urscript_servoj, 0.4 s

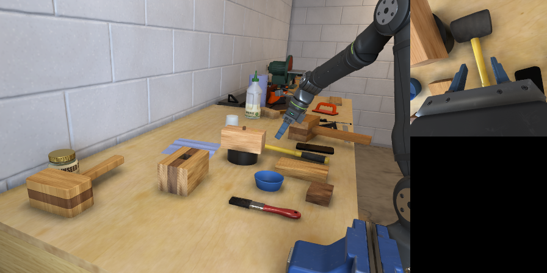R joints 54 30 86 25 51 113, 421 -430 988, 40 0 -92, 0 -100 0, 55. Camera 232 673 1318, 40 -86 -31, -90 -43 3
servoj([0.9439, 0.5288, 1.5064, 0.4280, 0.8964, 1.9663])
rq_move(128)

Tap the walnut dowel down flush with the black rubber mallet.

servoj([0.9177, 0.6052, 1.5123, 0.4605, 0.8115, 1.9425])
